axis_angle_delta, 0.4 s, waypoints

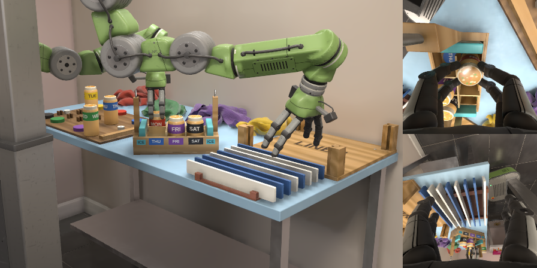R 289 -607 156, 11 33 -94, -95 31 0, 126, tips 18 -74 147, 18 74 147, -18 74 147, -18 -74 147. L 477 -21 114, 0 -1 -100, 80 60 -1, 30, tips 19 21 146, 18 -25 147, -18 -24 147, -18 24 147. Base. Camera -864 -1131 532, 79 55 -27, 57 -82 0

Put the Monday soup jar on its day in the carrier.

right position: 0.0 0.0 0.0; index: 0.0 0.0 0.0; middle: 0.0 0.0 0.0; ring: 0.0 0.0 0.0
left position: 0.0 0.0 -0.2; rotation: 0.16 0.90 -0.40 0.1; gripper: 4.0; thumb: -0.1 0.9 0.1; index: 0.0 -0.4 0.0; middle: 0.0 -0.5 0.0; ring: 0.0 0.5 0.0
base: 0.0 0.0 0.0
